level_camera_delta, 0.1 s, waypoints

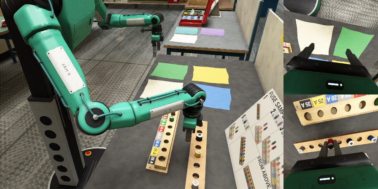R 178 640 665, 0 100 1, 27 -1 96, 20. L 85 533 1358, 0 100 0, 27 0 96, 110. Base. Camera 1555, -1 54 84, 100 3 0

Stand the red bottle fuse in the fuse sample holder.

R485500554501500500495 L499501501
